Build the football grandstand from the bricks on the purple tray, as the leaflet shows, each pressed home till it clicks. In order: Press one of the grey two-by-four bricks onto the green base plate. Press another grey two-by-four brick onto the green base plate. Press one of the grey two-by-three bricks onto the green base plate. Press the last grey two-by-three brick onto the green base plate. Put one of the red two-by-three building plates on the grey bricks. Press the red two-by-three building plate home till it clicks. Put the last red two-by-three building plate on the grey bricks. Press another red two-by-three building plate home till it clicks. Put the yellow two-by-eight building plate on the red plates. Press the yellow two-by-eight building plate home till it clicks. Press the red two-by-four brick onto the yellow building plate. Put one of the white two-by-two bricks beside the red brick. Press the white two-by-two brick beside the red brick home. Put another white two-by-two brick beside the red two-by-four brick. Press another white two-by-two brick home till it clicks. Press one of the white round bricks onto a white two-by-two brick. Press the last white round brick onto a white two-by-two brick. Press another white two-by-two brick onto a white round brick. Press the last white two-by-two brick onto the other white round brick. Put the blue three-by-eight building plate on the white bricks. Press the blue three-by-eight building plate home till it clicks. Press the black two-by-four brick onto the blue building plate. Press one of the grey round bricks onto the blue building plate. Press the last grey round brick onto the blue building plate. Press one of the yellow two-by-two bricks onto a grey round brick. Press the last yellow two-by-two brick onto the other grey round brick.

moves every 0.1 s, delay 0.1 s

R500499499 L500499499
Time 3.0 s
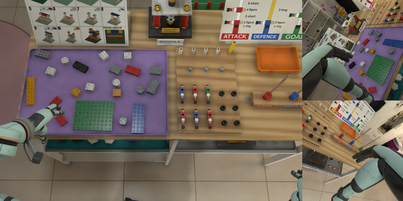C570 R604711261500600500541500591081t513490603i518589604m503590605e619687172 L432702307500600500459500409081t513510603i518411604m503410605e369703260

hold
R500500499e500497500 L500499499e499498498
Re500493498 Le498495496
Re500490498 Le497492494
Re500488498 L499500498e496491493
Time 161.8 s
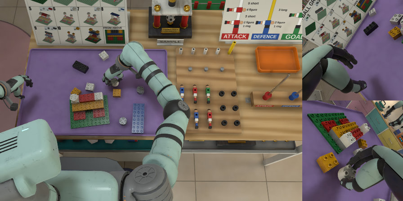C570 R466773374500600501404501472025t513520604i520558605m505558605e526724322 L384755356500600500469500405039t513486604i520435605m505435605e319716286

R471472468500509501500i499491498
R470481468500509501500
R475493473500508501500
R484502481500505501500
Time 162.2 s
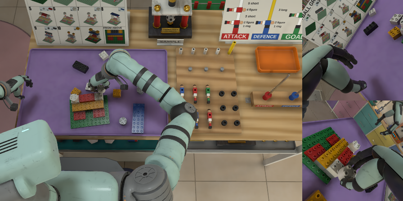C570 R455764362500600502401500484025t513520604i520558605m505557605e532724320 L384755356500600500469500405039t513486604i520435605m505435605e319716286

R493508491
R499508497
hold
hold
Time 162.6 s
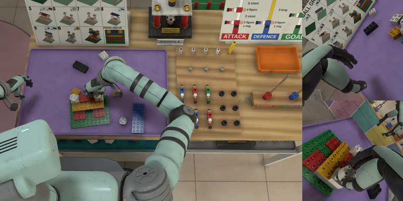C570 R450767357500600502401500488025t513520604i520557605m505557605e531727318 L384755356500600500469500405039t513486604i520435605m505435605e319716286

hold
R501499499500501500500
R502499499499501500500
R503499499
R502500500
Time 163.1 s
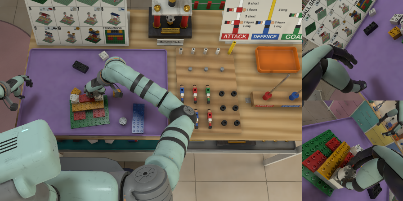C570 R451767357500600501401500489025t513520604i520557605m505557605e532727318 L383755356500600500469500405039t513486604i520435605m505435605e319716286

R501501500
R501501499
R501501498
R501501499
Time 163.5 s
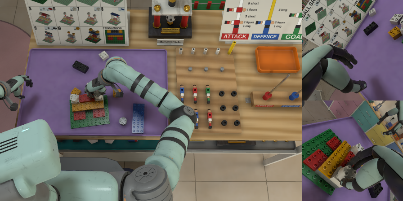C570 R451768358499600501401500489025t513520604i520557605m505557605e532727318 L384755356500600500469500405039t513486604i520435605m505435605e319716286

R501501499
hold
hold
R501502499t502521494i498490497m501490497
R501504499t503530488i498485495m500485494
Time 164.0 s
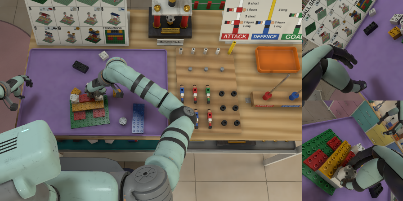C570 R451768357499600501401499489025t512520604i520557605m505557605e532727318 L383755356500600500469500405039t513486604i520435605m505435605e319716286

R501506499t503531488i498484495
R501507499t503532487i498483495m499484494
Ri498483494
L501499500
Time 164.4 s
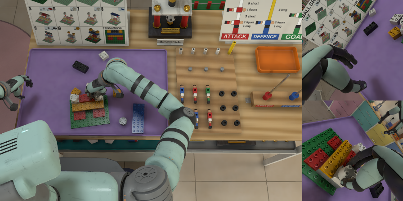C570 R451769357499600501401499489024t512521604i520557605m505557605e531728318 L384755356500600500469500405039t513486604i520435605m505435605e319716287

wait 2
R501501499
R501498499t503525491i498488496m500488495
R501497499500501500500t501509498i499496499m500496499
Rt500499500i500501500m500501500
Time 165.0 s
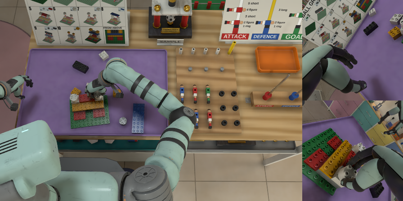C570 R451769357499600501401500489024t512520604i521556605m505557605e531728318 L384755356500600500469500405039t513486604i520435605m505435605e319717287

Rt500499500i500501500
R501497499t500499500i500501500m500501500
Rt500498500i500502500m500502500
R500497499t500495500i500505500m500505500
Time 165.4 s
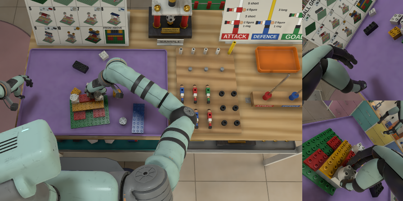C570 R451768357499600501401499490029t512518604i521559605m505559606e532728318 L384755356500600500469500405039t513486604i520435605m505435605e319716287

R500496499t500494500i500507500m500507500
R501494499t500496500i499505500m500504500
R501490499t500499500
R501487499m501500500
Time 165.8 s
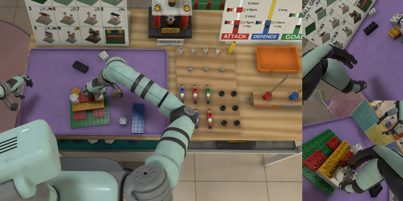C570 R451767358499600501401500490040t512513605i521565605m505565606e532727318 L384755356500600500469500405039t513486604i520435605m505435605e319716287

R501490499
hold
hold
hold
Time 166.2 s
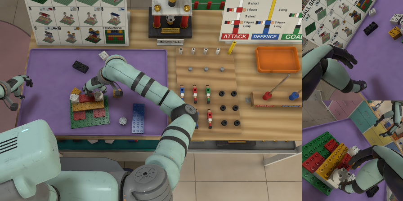C570 R451764358499600501401500490040t512513604i520565605m506565606e533725319 L384755356500600500469500405039t513486604i520435605m505435605e319716287

R503495499500502500500 L504499500500502500500t500503500i500498500m500497500
R508490498500505500500 L508500501500505500500
R516489498500510500500 L514502502501510501500t500502500m500498500
R523491498500515500500 L520504503501514501500
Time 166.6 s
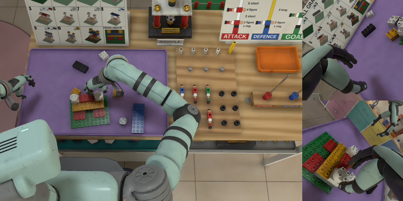C570 R453761357500600501400500496040t512513604i520565605m506565606e535724318 L386756357500600500464500407043t513489604i520433605m506433605e320717288

R527492498500517500500 L524505504500516500500
R528493498500518500500e524500483 L525505505500517500500
R528495498500519500500 L525505505500518500500
R527495498500519500500 L524505505500518499500
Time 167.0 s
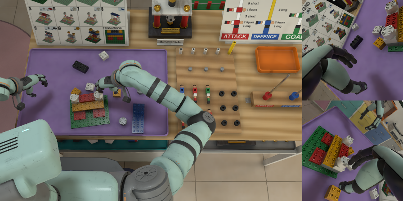C570 R464759357500600501402500519040t512513604i520565605m506565606e546723312 L395759359499600500444500417043t513489604i520433605m506432605e325721294

R527496498499519500500 L524505505501518499500
R527496497499518500500 L524506505501518500500
R527496497500518500500 L525506505500517500500
R527497498500519500500 L525505505500517500500
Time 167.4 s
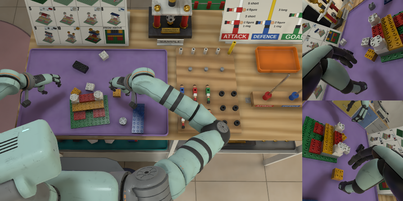C570 R477757356500600501413500550040t512513604i520565605m506565606e556721304 L407762362500600500421500439043t513489604i520433605m506432605e331724301

R528497498500519500500 L524505505500518500500
R528497498500519500500 L524505505500518500500
R527497498499519500500 L524506505501517499500
R527498497499518500500 L524506505501517499500
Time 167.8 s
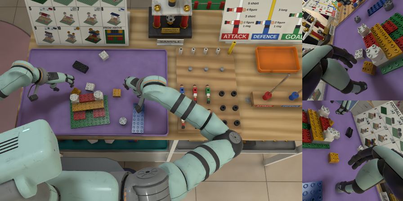C570 R490756356500600501432499574040t512513604i520565605m506565606e564718295 L418765365500600500407500463043t513489604i520433605m506432605e340725310

R527497498500518499500 L524505505500518500500
R526497498500518499500 L524505505500518500500
R525498498500518500500 L524505506501517500500
R523498498500517500500 L523505505501517500500
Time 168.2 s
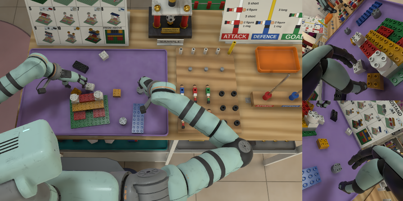C570 R500755355500600500453500588040t512513604i520565605m506565606e569714288 L428768367500600500401500486043t513489604i520433605m506432605e351727317

R517498498500512500500e504499491 L522505504501516500500
R510498498500507499500 L520505504500515500500
R504499498500503499500 L514503503500511500500
R501499499500501500500 L508501501501506500500
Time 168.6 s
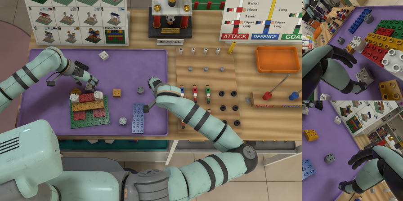C570 R509755354500600500471500596040t512513604i520565605m506565606e572713283 L439772370500600500401500514043t513489604i520433605m506432605e365727324

R499498499 L503499499501503500500
L500498499
hold
hold
hold
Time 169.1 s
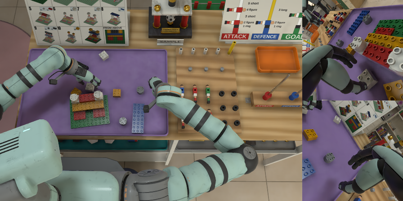C570 R509755354500600500471500596040t512513604i520565605m506565606e572712283 L441772370500600500402500518043t513489604i520433605m506432605e368726325

hold
R498499499 L498499500
hold
R498498499
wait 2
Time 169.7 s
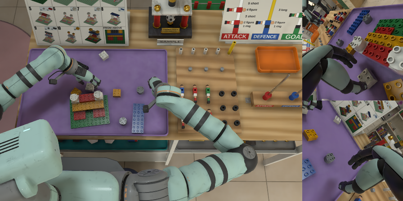C570 R509755354500600500471500596040t512513604i520565605m506565606e572713283 L440772370500600500402500518043t513489604i520433605m506432605e368726325

L498502499500499500500
L497505499
L497509499500499499500
L497512499
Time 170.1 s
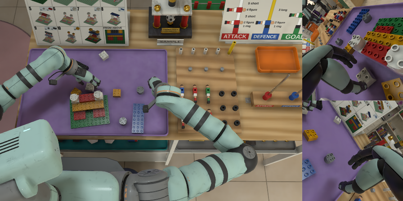C570 R508755354500600500471500596040t512513604i520565605m506565606e572713283 L440773370500600500402500517043t513489604i520433605m506432605e368727324

L498511499
L499507499t500497500i500503500m500503500
L499504499t500494500i500505500m500505500
L499502499m500505500
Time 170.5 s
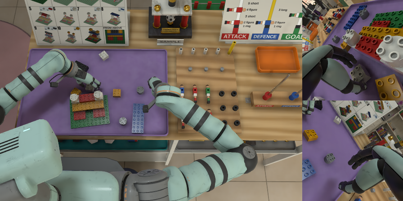C570 R508755354500600500471500596040t512513604i520565605m506565606e572713283 L439779370501600500401501517043t513488604i520433605m506433605e369729323

Lt500495500i500504500m500505500
Lt500496500i500505500m500505500
Lt500497500m500505500
L499499499t500496500i500504500m500505500
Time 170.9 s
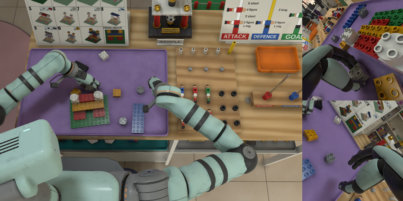C570 R508755354500600500471500596040t512513604i520565605m506565606e572713283 L439780370501600500401501517031t513482604i520439605m505439605e369730323

Lt500497499i499500500m500501499
Lt501490498i499503499m500504498
Lt501484496i499506498m499507497
Lt501483495i499508498m499508497
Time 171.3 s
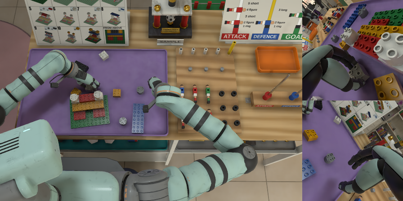C570 R508755354500600500471500596040t512513604i520565605m506565606e572713283 L439780370501600500401501517028t513481604i520441605m506441605e369730323

R499499500t501499500i500501500m500502500 L500497499t501483496m500509498
R495500503500499500500 L500492499i499508499
R490501508500498500500 L498486498500499500500
R481504517500497499500 L495475494500497500500m499509497
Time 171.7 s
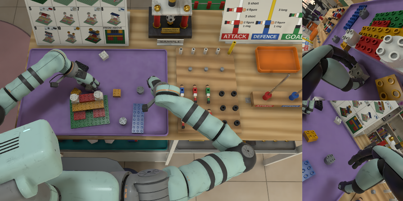C570 R507756356500600500470500595041t513512605i520566605m506567606e571714284 L439778370501600500401500516027t513480604i520441605m506441605e369729323

R473505524500495499500 L492465489500495500500
R468507529501494500500 L487462483500492500500
R465508531501493500500 L484464476500489499500
R464508532501493500500 L482471472499487499500
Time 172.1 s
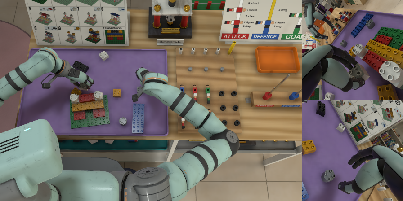C570 R495760368500600500463501593042t513512604i520566605m506567606e562720296 L435763365500600501400500506027t513480604i520441605m505441605e359725322

R464508532501493500500 L481481472499487499500
R465508532501493500500 L486495479499491499500
R465508532501493500500 L492507487499494499500
R465509532501493501500 L496511494
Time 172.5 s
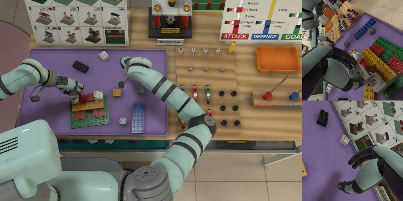C570 R480764382501600499453501588042t513512604i520566605m506567606e546725310 L429758355502600501401502489027t513480604i520441605m505441605e345722316

R466509532501493501500 L499509498
R466508533501493500500 L500504499
R466508532501493500500 L500500498
R467508529501494500500
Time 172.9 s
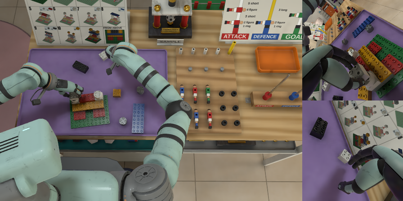C570 R464769398501600499443501582042t513512604i520566605m506567606e528724322 L428762354502600501401502488027t513480604i520441605m505441605e344725313

R471506526502495500500
R480504519502496500500
R488502511
R495500504501499501500
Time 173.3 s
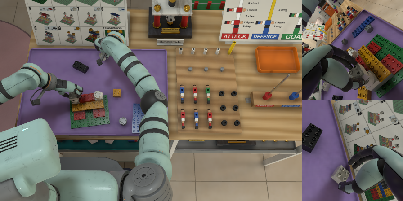C570 R454772408501600499437501578042t513512604i520566605m506567606e507719329 L428762354502600501401502488027t513480604i520441605m505441605e344725313

hold
hold
hold
hold
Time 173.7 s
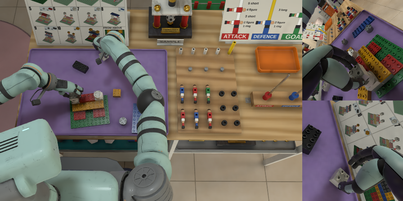C570 R452772409500600500436500577042t513512604i520566605m506567606e504719329 L428762354502600501401502488027t513480604i520441605m505441605e344725313

hold
L501499499
R502497498 L502499499t500484496
hold
L501498499
hold
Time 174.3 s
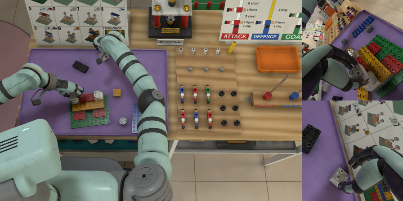C570 R452772409500600500437500577042t513512604i520566605m506567606e505719329 L428762354502600500401502488027t512480604i520441605m505441605e344725313

hold
L499499499
L497499499500499500500
L498499499
L499500499501499500500
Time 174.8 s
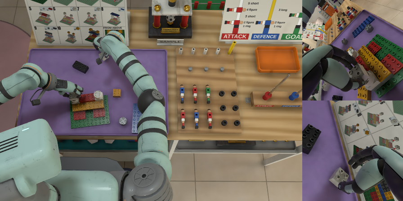C570 R452772409500600500437500577042t513512604i520566605m506567606e505719329 L427762354502600500401502487027t512480604i520441605m505441605e343725313

L499501499
L500501499
L501501499
L501502499
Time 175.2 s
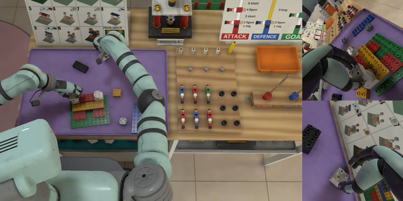C570 R452772409500600500437500577042t513512604i520566605m506567606e505719329 L427763354502600501401502487027t512480604i520441605m505441605e343725312

hold
R501499499
hold
hold
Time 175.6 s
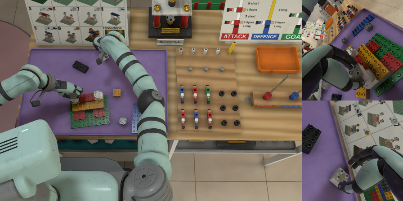C570 R452772409500600500437500577042t513512604i520566605m506567606e505719329 L427763354502600501401502487026t512480604i520441605m505441605e343725312

L500503499t502480494i499510497m500510496
L500504499t503471489i499515495m500515494
L501505499t503469488
L501506499t503468487i498516495m499516494
hold
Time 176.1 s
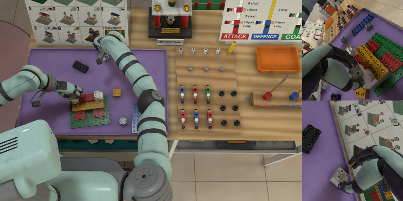C570 R453772409500600500437500577042t513512604i520566605m506567606e505719329 L427764354502600501401502486025t512480604i521442605m506442605e343726312

L500504499
hold
hold
L500501499
L500498499t503476492i499512497m500512496
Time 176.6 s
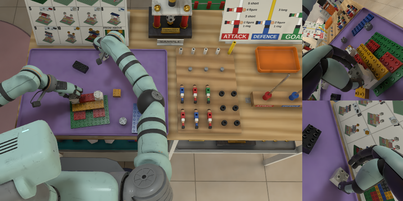C570 R453772409500600500437500577042t513512604i520566605m506567606e505719329 L427764354502600502401502486025t511480604i520442605m505442605e343726312

L500498499501500500500t501492498i500504499m500505499e502503498
L501498499t500501500i500500499m500500499
L501497498t499501500i500499500m500499500
Lt500501500i500498500m500498500
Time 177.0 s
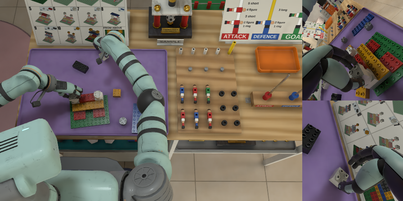C570 R453772409500600500437500577042t513512604i520566605m506567606e505718329 L427764354502600502401502486028t512481604i520441605m505441605e343727311

Lt500501500i500498500m500498500
Lt500506500i500495500m500495500
L500496499t501506500
L500493499t501504500m500497500
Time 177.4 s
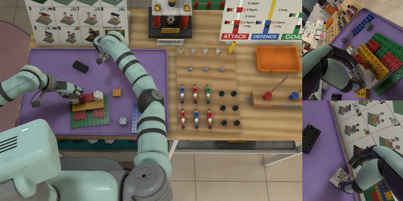C570 R452772409500600500437500577042t513512604i520566605m506567606e505718329 L427763354502600502401502486036t512485604i520437605m505437605e343726311

L501489499t501500500
L501487499
L500490499
hold
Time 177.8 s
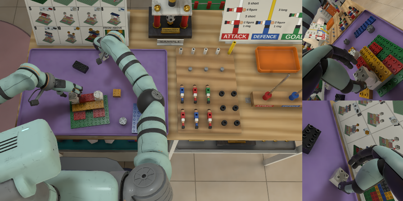C570 R452772409500600500437500577042t513512604i520566605m506567606e505718329 L427759354502600502401502486039t512487604i520435605m505435605e343724312

hold
L501499499
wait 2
R502504499 L501495502500497500500t500502500i499497500m500497500
R502510499 L501492507500494500500
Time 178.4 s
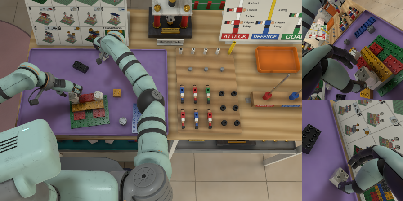C570 R453772409500600500437500577042t513512604i520566605m506567606e505718329 L427759354502600502401502486039t513487604i520435605m505435605e342724313

R501512498 L501495515500490500500t500502500i500498500
R501511498 L501499522499486501500
R503506497 L501503525499483501500
R503501494 L502505527500481500500
